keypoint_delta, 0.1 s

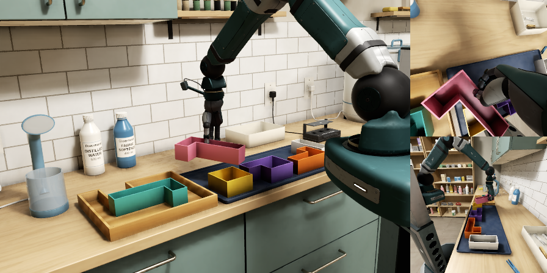R -7 312 1132, -22 80 -56, 29 60 74, 0, tips 19 52 118, 23 62 102, 5 64 108. Base. Camera 441, -1 25 97, 100 4 0

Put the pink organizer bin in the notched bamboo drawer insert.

R480500449466500519473500515t502514492i500499500m500498500 B500500500
